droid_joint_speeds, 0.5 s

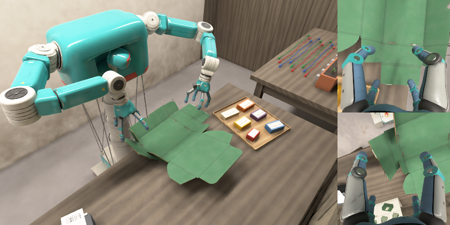R joints 82 53 -76 122 82 -79 60, 396 -136 1002, 16 8 -98, 87 46 18, 126, tips 0 -73 124, 72 0 123, 0 74 123, -72 0 123. L joints 41 67 -50 109 -90 66 -85, 414 258 904, 3 -43 -90, -61 -72 32, 99, tips 0 56 124, 56 0 123, 0 -56 123, -56 0 123. Torso joints 490. Base. Camera 992 -467 1676, -55 50 -67, 69 73 -2

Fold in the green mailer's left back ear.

[0.00, 0.00, 0.00, 0.00, 0.00, 0.00, 0.00, 0.00, 0.000, 0.000, 0.000, 0.000, 0.000, 0.000, 0.000, -0.002, 0.001, 0.000, 0.000, 0.000, 0.00, 0.00, 0.00, 0.00, 0.00, 0.00, 0.00, 1.00, 0.000, -0.147, -0.027, -0.071, 0.000, 0.012, 0.000, 0.065, 0.014, 0.065, 0.000, 0.013, 0.000, 0.000, 0.000, 0.000]
